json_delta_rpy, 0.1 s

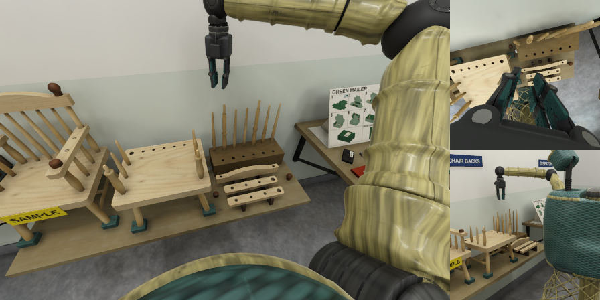R 729 -277 529, -1 1 -100, -62 -78 0, 27. Base. Head -24 43. Camera 126 -34 780, 67 -29 -68, -40 -92 0

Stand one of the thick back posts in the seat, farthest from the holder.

{"arm": {"position": {"x": 12.6, "y": -9.6, "z": -11.4}, "rotation": {"roll": 0.1, "pitch": 0.3, "yaw": 4.2}}}
